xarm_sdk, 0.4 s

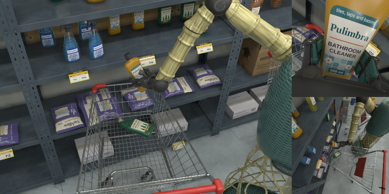R 869 -82 495, 75 -49 -44, -44 -87 22, 77. Camera 271 1186 1677, 29 -66 -69, -91 -41 1
arm.set_servo_cartesian([868.9, -81.5, 495.2, 153.2, -60.8, -3.3])
arm.set_gripper_position(585)

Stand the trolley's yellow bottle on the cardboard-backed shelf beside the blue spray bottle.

arm.set_servo_cartesian([881.1, -138.4, 552.2, 147.8, -76.5, -6.0])
arm.set_gripper_position(511)
